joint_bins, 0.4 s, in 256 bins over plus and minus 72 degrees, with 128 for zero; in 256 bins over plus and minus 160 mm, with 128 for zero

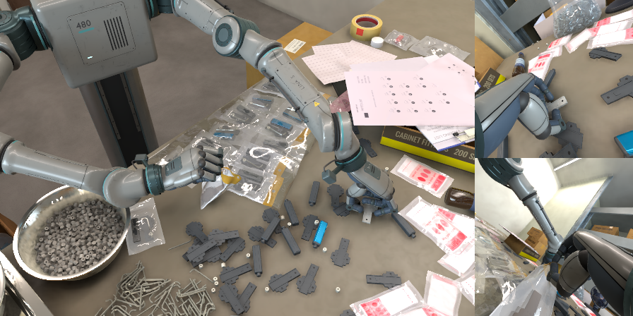R joints 84 35 76 87 -149 33 35, 587 99 876, 25 79 -57, 16 54 82, 0, tips 17 40 104, 20 51 102, 7 32 70, -8 29 64, -17 31 56. L joints 92 14 33 18 -45 -53 68, 789 345 778, 9 -10 -99, -73 -69 0, 7, tips 18 -29 104, 18 -67 105, 6 -36 86, -9 -32 78, -18 -32 70. Torso joints 683. Camera 1129 -127 1562, -60 29 -74, 48 88 -5

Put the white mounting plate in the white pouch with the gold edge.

128 128 128 128 128 128 128 0 128 128 128 128 128 128 128 128 128 128 128 128 128 128 128 126 127 129 124 129 127 126 2 127 124 128 128 132 127 128 128 128 128 128 128 128 128 128 128
